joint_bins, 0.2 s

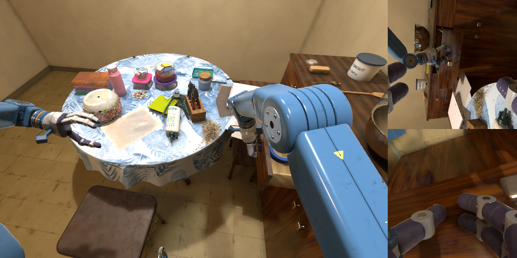R joints 115 -18 64 -16 -63 40, 613 -167 906, -11 -41 -90, 97 -26 0, 11, tips 0 -15 145, 12 14 147, -12 13 146. L joints 129 57 69 23 -97 -128, 490 388 1057, 0 -96 -28, -8 27 -96, 91, tips 0 55 146, 12 -54 147, -12 -54 147. Torso joints 750. Head 9 47. Camera 158 13 1511, 66 10 -74, 15 -99 0

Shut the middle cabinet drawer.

128 133 134 114 131 127 24 128 128 128 128 128 128 128 128 128 128 128 128 128 128 128 186 128 128 128 128 128 128 128 128 128 128 128 128
